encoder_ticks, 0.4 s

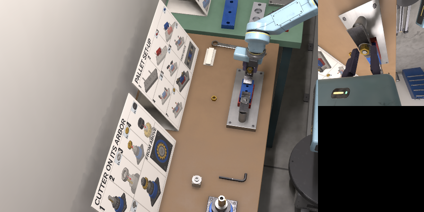R joints 15 10 30 114 -25 67 -84, 446 77 112, 0 0 -100, -99 11 0, 29. Torso joints 444. Base. Camera 419 1350 1617, 19 -56 -81, -97 -22 -7
2222,2167,2393,3348,1767,2809,1094,29,444,0,0,2048

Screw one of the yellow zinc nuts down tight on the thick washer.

2304,2180,2478,3343,1739,2814,674,29,444,0,0,2048
